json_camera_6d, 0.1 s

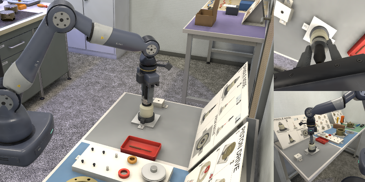R 42 26 1276, -1 88 47, 43 43 -79, 42. Camera 1593, 1 -88 -48
{"arm": {"position": [0.042, 0.026, 1.276], "rotation": [0.903, -0.191, 0.384, 0.429, 0.433, -0.793], "gripper": 0.042}}

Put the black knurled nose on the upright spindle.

{"arm": {"position": [0.042, 0.025, 1.276], "rotation": [0.903, -0.191, 0.386, 0.430, 0.433, -0.792], "gripper": 0.057}}
